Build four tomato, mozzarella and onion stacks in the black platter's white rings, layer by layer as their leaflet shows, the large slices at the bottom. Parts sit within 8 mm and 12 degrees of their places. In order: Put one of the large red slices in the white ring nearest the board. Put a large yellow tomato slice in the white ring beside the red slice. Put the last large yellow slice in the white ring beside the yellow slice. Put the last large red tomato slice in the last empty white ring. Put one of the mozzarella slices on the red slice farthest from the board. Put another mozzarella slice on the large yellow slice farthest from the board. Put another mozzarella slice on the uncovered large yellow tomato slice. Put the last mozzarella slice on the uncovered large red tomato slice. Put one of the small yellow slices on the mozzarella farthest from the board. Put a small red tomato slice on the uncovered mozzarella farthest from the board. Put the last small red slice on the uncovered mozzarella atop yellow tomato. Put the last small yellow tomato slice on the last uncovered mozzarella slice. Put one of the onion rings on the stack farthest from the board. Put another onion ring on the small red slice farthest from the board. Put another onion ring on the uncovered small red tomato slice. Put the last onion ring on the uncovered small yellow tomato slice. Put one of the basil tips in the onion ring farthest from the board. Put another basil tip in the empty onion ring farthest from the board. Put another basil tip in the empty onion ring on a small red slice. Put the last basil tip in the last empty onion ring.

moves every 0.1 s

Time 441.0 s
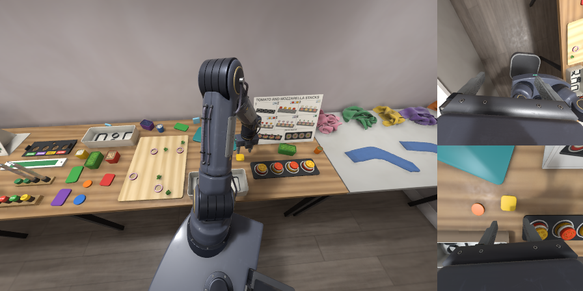C552 R533664370500600500599500514055e501543335 L390570200500600500535500594110e463529179 E430552

R449495522
R449496520
R450498517
R449499515
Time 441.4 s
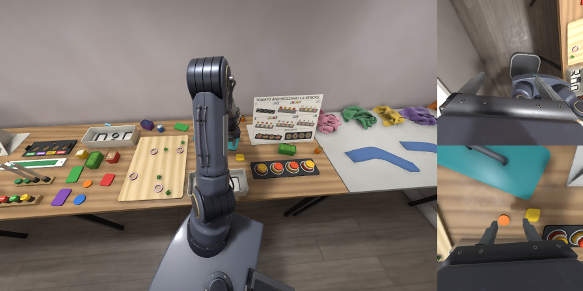C552 R511663379500600500599500514055e494543334 L390570200500600500535500594110e463529179 E430552

R448499513
R447500511
R447502510
R447502508500500500500e472507502
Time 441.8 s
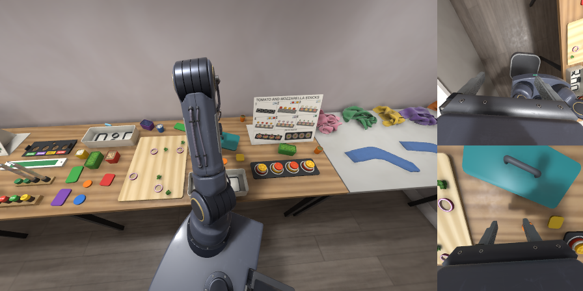C552 R488663385500600500599500514055e485544335 L390570200500600500535500594110e463529179 E430552

R446503506
R446504503
R447506501
R447508500
